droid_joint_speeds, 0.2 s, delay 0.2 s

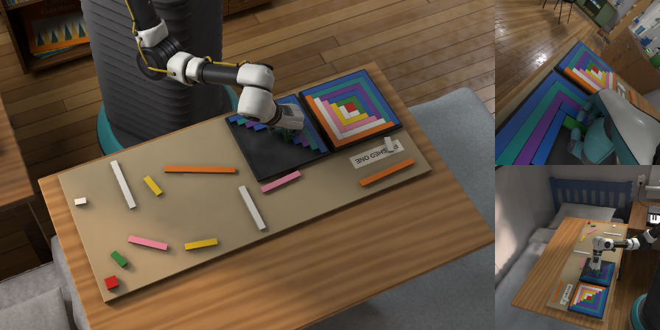R joints 25 16 91 44 -88 -45, 525 -245 26, 0 0 -100, 63 78 0, 5, tips 17 32 107, 18 59 108, 7 45 62, -10 43 56, -22 42 51. Torso joints 347. Base. Camera 843 -1227 1563, -20 47 -86, 89 46 4

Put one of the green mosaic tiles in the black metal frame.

[0.00, 0.00, 0.00, 0.00, 0.00, 0.00, 0.93, 0.001, -0.020, 0.008, -0.005, 0.028, 0.010, 0.000, 0.000, 0.000, 0.000, 0.000, 0.000, 0.000, 0.000, 0.000, 0.000, 0.000, 0.000, 0.00]
